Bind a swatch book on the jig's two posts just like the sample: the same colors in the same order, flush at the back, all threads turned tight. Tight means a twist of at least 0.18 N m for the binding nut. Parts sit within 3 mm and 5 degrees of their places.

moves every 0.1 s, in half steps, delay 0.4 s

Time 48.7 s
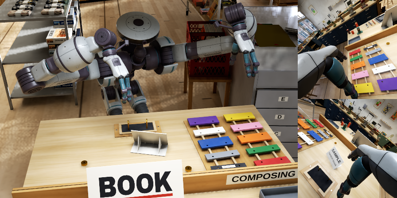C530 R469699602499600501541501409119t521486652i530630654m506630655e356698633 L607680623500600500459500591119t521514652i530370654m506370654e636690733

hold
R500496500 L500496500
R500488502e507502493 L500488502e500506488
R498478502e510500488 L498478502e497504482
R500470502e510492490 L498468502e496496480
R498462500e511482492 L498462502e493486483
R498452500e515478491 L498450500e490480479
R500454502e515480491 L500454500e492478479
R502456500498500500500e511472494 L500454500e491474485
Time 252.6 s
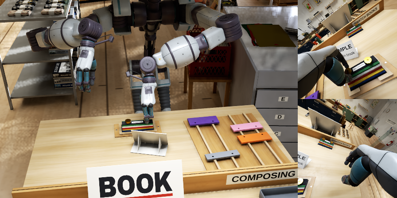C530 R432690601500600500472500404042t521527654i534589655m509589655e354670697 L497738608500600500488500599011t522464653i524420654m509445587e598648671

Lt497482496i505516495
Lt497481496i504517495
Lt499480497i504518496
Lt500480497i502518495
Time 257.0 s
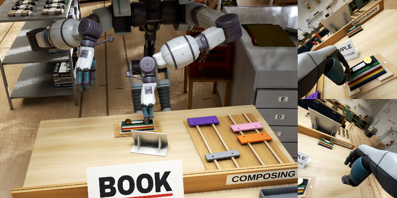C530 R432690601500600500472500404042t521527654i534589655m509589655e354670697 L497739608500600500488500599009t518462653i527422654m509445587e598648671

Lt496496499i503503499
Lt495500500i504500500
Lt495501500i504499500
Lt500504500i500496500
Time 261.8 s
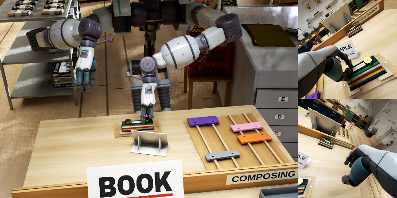C530 R432690601500600500472500404042t521527654i534589655m509589655e354670697 L497739608500600500488500599002t504458653i541425655m509445587e598648671

Lt503484497i501516497
Lt499484496i502517496
hold
Lt498484496i504516495
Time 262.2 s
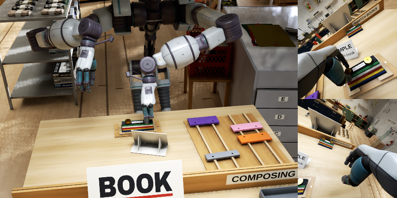C530 R432690601500600500472500404042t521527654i534589655m509589655e354670697 L497739608500600500488500599015t521466653i524417655m509445587e598648671

Lt498483496i505516495
Lt497482496i506516495
Lt498481496i505517495
Lt498480497i503518495
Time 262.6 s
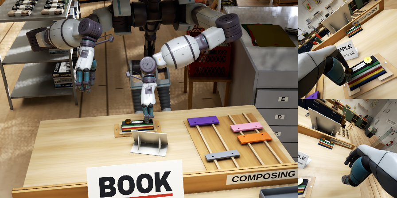C530 R432690601500600500472500404042t521527654i534589655m509589655e354670697 L497739608500600500488500599009t520463653i524421654m509445587e598648671

Lt500480497i501518495
Li499518495
Lt497496500i503504500
Lt496500500i504501500
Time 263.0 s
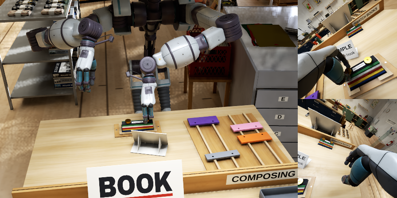C530 R432690601500600500472500404042t521527654i534589655m509589655e354670697 L497739608500600500488500599007t514461653i531423655m509445587e598648671

Lt496501500i505499500
Lt499503500i502497499
Lt505507500i495494499
Lt513509500i488492500
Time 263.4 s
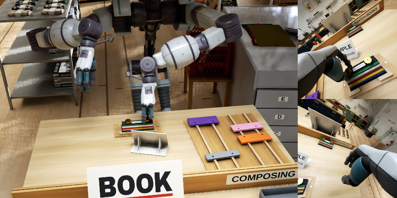C530 R432690601500600500472500404042t521527654i534589655m509589655e354670697 L497739608500600500488500599000t507456653i537427655m509445587e598648671

Lt516508500i484493500
Lt513503500i488498500
Lt507495499i494506499
Lt504486497i500514497
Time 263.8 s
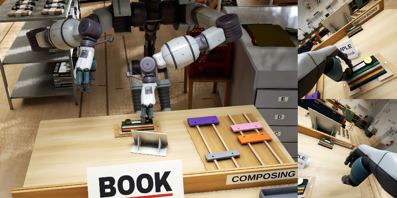C530 R432690601500600500472500404042t521527654i534589655m509589655e354670697 L497739608500600500488500599004t505459653i540424654m509445587e598648671

Lt502483496i501516496
Lt499484496i503516496
Lt498484496
Lt497484496i504516496
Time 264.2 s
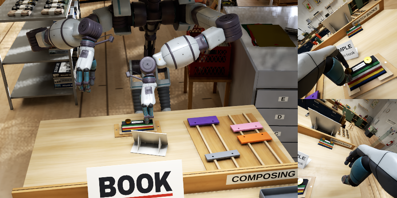C530 R432690601500600500472500404042t521527654i534589655m509589655e354670697 L497739608500600500488500599012t521465653i524419654m509445587e598648671

Lt497483496i505516495
Lt497482496i505517495
Lt498481496i505517495
Lt500480497i503518495
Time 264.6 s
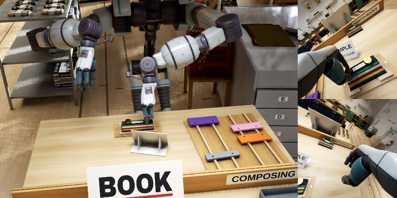C530 R432690601500600500472500404042t521527654i534589655m509589655e354670697 L497739608500600500488500599009t520462653i525421655m509445587e598648671

Lt501480497i501518495
Li498517495
Lt496498500i502502500
Lt495501500i504499500
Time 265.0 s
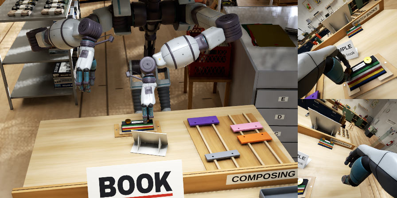C530 R432690601500600500472500404042t521527654i534589655m509589655e354670697 L497739608500600500488500599006t513460653i532423655m509445587e598648671

Lt497502500i504498500
L500502500t502506500i498494500
Lt510509500i491491500
Lt516509500i485492500
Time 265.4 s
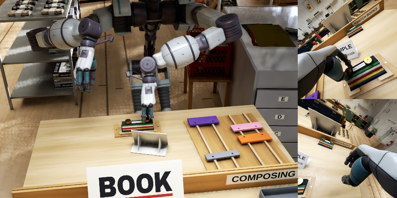C530 R432690601500600500472500404042t521527654i534589655m509589655e354670697 L497738608500600500488500599000t506455653i538427655m509445587e598648671

Lt515505499i486496499
Lt510498499i492503499
Lt505489498i498511498
Lt502484497i501516497
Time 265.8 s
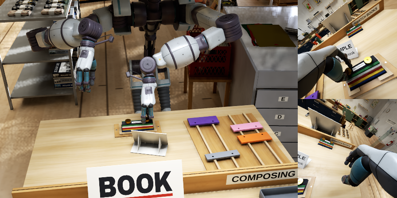C530 R432690601500600500472500404042t521527654i534589655m509589655e354670697 L497739608500600500488500599007t507460653i537422655m509445587e598649671

Lt499484496i502516496
Lt498484496
Lt498484496i504516495
Lt498483496i505516495
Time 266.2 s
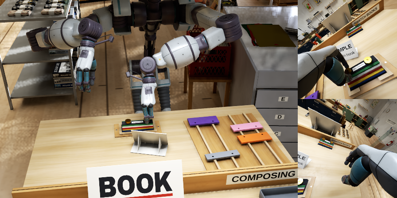C530 R432690601500600500472500404042t521527654i534589655m509589655e354670697 L497739608500600500488500599011t522464653i524420654m509445587e598648671

Lt497482496i505516495
Lt497481496i504517495
Lt498480496i503518495
Lt501480497i502518495
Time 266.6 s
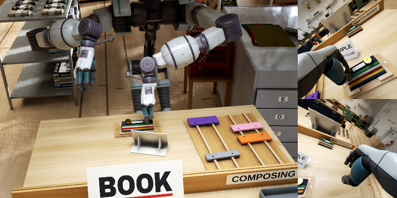C530 R432690601500600500472500404042t521527654i534589655m509589655e354670697 L497739608500600500488500599009t520462653i525422655m509445587e598648671

Lt503481497i500518495
Lt497497500i503503500
Lt496500500i504500500
Lt496502500i504499500
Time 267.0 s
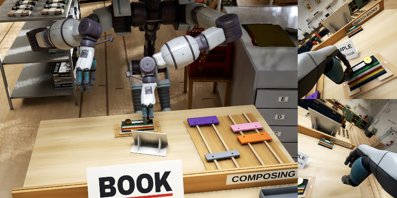C530 R432690601500600500472500404042t521527654i534589655m509589655e354670697 L497739608500600500488500599004t511459653i533424655m509445587e598648671

Lt500504500i501496500
Lt507508500i494493500
L500502500t514509500i487491500
Lt516508500i485493500
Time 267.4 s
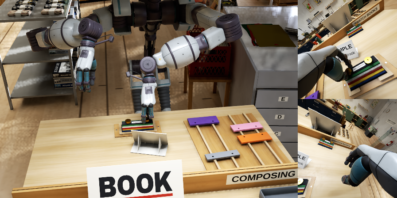C530 R433690601500600500472500404042t521527654i534589655m509589655e354670697 L497739608500600500488500599000t505456653i539427655m509445587e598648671

Lt511501499i489499499
Lt506492498i495508498
Lt503485497i500515497
Lt502483497i501516497
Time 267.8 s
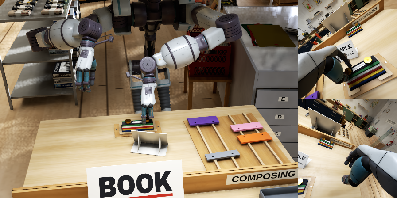C530 R432690601500600500472500404042t521527654i534589655m509589655e354670697 L497739608500600500488500599010t511463653i535420655m509445587e598649671

Lt498484496i502515496
Lt498484496i503515495
Lt497484496i505516495
Lt497483496i505516495
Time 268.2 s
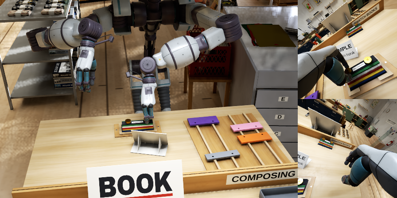C530 R432690601500600500472500404042t521527654i534589655m509589655e354670697 L497739608500600500488500599010t522463653i524421654m509445587e598649671

Lt497481496i505517495
Lt498480496i504517495
Lt500480497i503518495
Lt502481497i500518495
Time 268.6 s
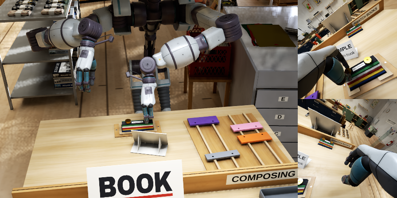C530 R432690601500600500472500404042t521527654i534589655m509589655e354670697 L497739608500600500488500599009t519462653i526422654m509445587e598649671

Lt504482497i498517495
Lt496499500i503501500
Lt495502500i505499500
Lt497503500i503498500
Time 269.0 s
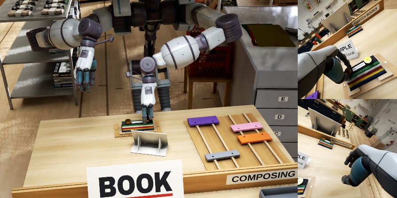C530 R432690601500600500472500404042t521527654i534589655m509589655e354670697 L497739608500600500488500599003t510458653i535425654m509445587e598649671

Lt504507500i497494500
Lt511509500i489492500
Lt516509500i484492500
Lt514504500i487496500
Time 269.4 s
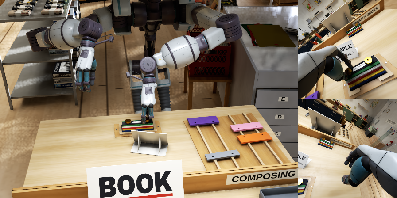C530 R433690601500600500472500404042t521527654i534589655m509589655e354670697 L497739608500600500488500599000t505456653i540427655m509445587e598649671

Lt508496499i493504499
Lt504487497i499513497
Lt502483496i501517496
Lt499484496i502516496
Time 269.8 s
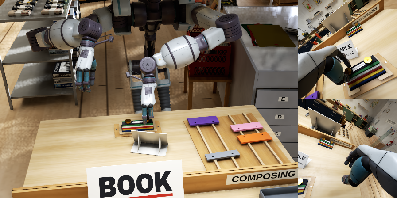C530 R432690601500600500472500404042t521527654i534589655m509589655e354670697 L497739608500600500488500599012t514464653i531419655m509445587e598649671

Lt498484496i503515496
Lt498484496i505515495
Lt497483496i505516495
Lt498482496i505516495
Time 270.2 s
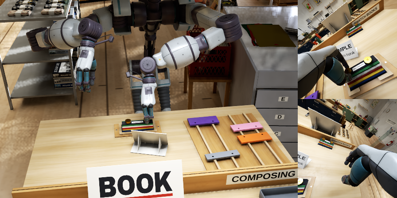C530 R432690601500600500472500404042t521527654i534589655m509589655e354670697 L497739608500600500488500599009t521463653i524421654m509445587e598649671

Lt498481496i504517495
Lt499480497i503518495
Lt501480497i501518495
Li499517495
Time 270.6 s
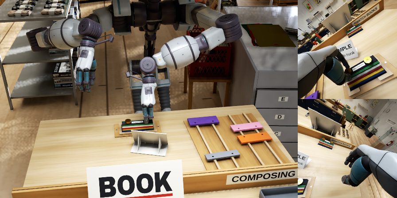C530 R432690601500600500472500404042t521527654i534589655m509589655e354670697 L497739608500600500488500599008t517462653i528422654m509445587e598649671

Lt497498500i503502500
Lt495501500i504500500
Lt495502500i503499500
Lt501505500i499496500
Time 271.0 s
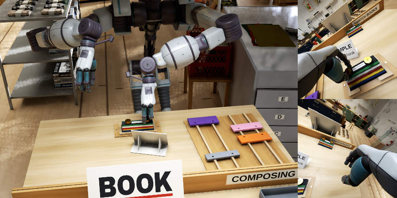C530 R432690601500600500472500404042t521527654i534589655m509589655e354670697 L497739608500600500488500599001t509457653i536426655m509445587e598649671

Lt509508500i492492500
Lt515509500i486491500
Lt515507500i485494500
Lt511500499i491501499
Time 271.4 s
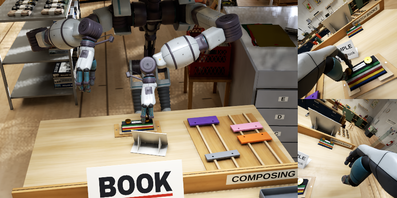C530 R432690601500600500472500404042t521527654i534589655m509589655e354670697 L497739608500600500488500599001t504457653i541426655m509445587e598649671

Lt506491498i497510498
Lt503484497i501516497
Lt499484496i502516496
Lt498484497
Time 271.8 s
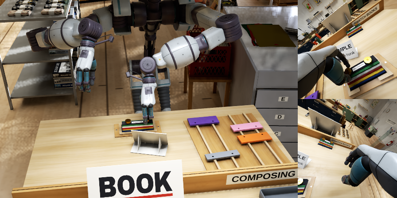C530 R432690601500600500472500404042t521527654i534589655m509589655e354670697 L497739608500600500488500599014t517465653i528417655m509445587e598649671

Li503515495
Lt497483496i504516495
Lt497482496i505516495
Lt497481496i505517495
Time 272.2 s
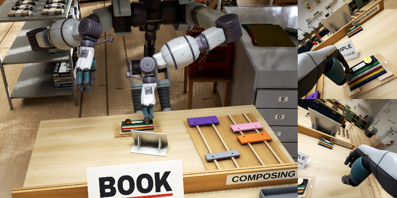C530 R432690601500600500472500404042t521527654i534589655m509589655e354670697 L497739608500600500488500599009t522463653i524422655m509445587e598649671

Lt498480496i504517495
Lt500480496i502518495
Lt502481497i500518495
Lt497496500i504504500
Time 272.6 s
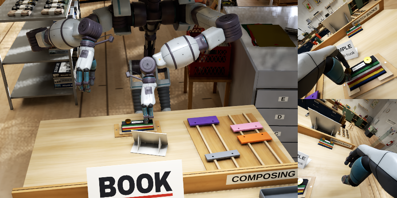C530 R432690601500600500472500404042t521527654i534589655m509589655e354670697 L497739608500600500488500599008t517462653i528422655m509445587e598649671

Lt496499500i504501500
Lt495501500i504499500
Lt499503500i501497499
Lt505507500i495493500
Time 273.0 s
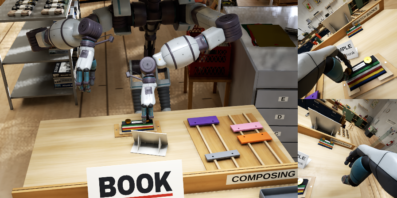C530 R432690601500600500472500404042t521527654i534589655m509589655e354670697 L497739608500600500488500599000t508456653i536426655m509445587e598649671

Lt513509500i488491500
Lt516508500i485493500
Lt513503499i488498499
Lt507495498i494506498
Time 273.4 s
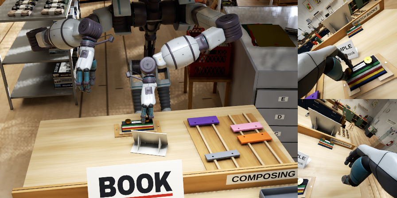C530 R432690601500600500472500404042t521527654i534589655m509589655e354670697 L497739608500600500488500599001t503457653i541426655m509445587e598649671

Lt503487497i499514497
Lt503483497i502516497
L500500500t499484497i503515497
Lt498484496i503515496
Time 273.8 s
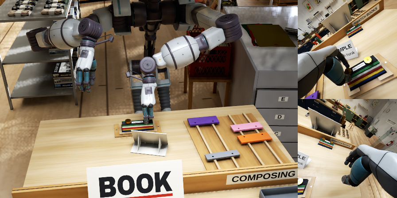C530 R432690601500600500472500404042t521527654i534589655m509589655e354670697 L497739608500600500488500599014t520465653i526417654m509445587e598649671

Li504516496
Lt497483496i504516495
Lt497482496i505517495
Lt498481497i504517495
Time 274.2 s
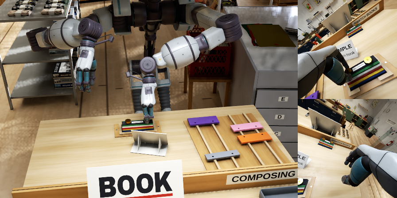C530 R432690601500600500472500404042t521527654i534589655m509589655e354670697 L497739608500600500488500599009t521462653i524422654m509445587e598649671

Lt499480497i503518495
Lt501480497i501518495
hold
Lt497498500i504502500
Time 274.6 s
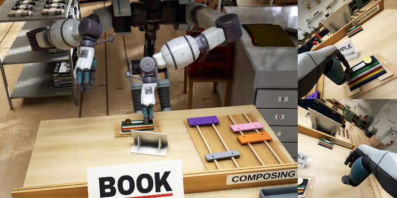C530 R432690601500600500472500404042t521527654i534589655m509589655e354670697 L497739608500600500488500599007t515461653i529423655m509445587e598649671

Lt496501500i505500500
Lt497503500i504498500
Lt502506500i498495500
Lt509509500i490492500
